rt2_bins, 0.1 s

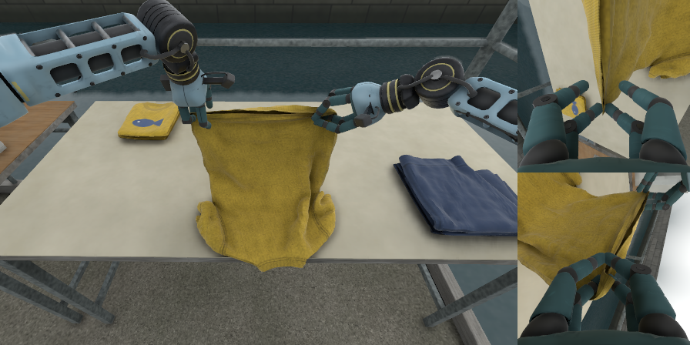R 620 -147 278, 41 73 -54, 30 46 84, 0, tips 19 -3 131, 19 6 133, -19 8 134, -19 -6 132. L 637 136 273, 41 0 -91, -91 0 -41, 40, tips 19 28 131, 19 -28 131, -19 -8 130, -19 9 130. Base. Head 0 46. Camera 135 -1 593, 69 0 -72, 0 -100 0

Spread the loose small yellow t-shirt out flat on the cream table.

0 131 128 123 128 128 128 255 128 128 128 128 128 128 128 128 128 128 128 128 132 128 124 128 128 128 164 128 128 128 128 128 128 128 128 128 128 128 128 128 128 128 128 128
